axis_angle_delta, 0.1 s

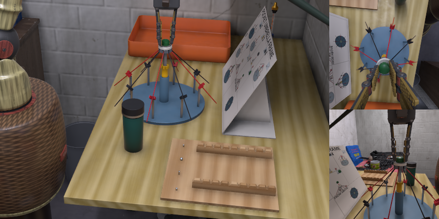R 479 421 1129, 0 1 -100, -99 -12 -1, 27. Camera 651 -1213 1831, -9 85 -52, 99 12 2

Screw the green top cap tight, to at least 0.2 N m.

position: 0.0 0.0 0.0; rotation: 0.00 0.01 -1.00 30.6; gripper: 2.2
